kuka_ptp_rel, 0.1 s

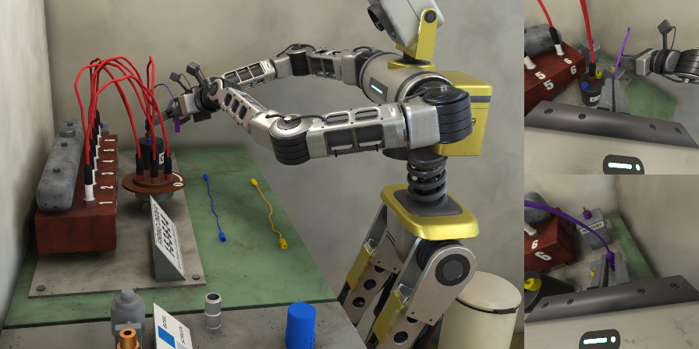R joints 81 67 -98 79 -136 21 54, 631 -470 110, 85 -8 -51, -10 -99 0, 12. L joints 75 -11 -76 63 -134 35 25, 550 -272 201, 51 -76 -41, -83 -56 0, 2. Torso joints 433. Base. Camera 571 1270 608, -15 -92 -35, -99 14 4

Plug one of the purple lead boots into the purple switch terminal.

R: PTP_REL {A1 -1.58, A2 -0.72, A3 0.59, A4 -1.18, A5 -1.33, A6 -0.88, A7 1.13}
R: GRIP(0.4)
L: PTP_REL {A1 0.04, A2 -0.24, A3 -0.06, A4 -0.63, A5 0.43, A6 -0.25, A7 -0.42}
L: GRIP(0.2)
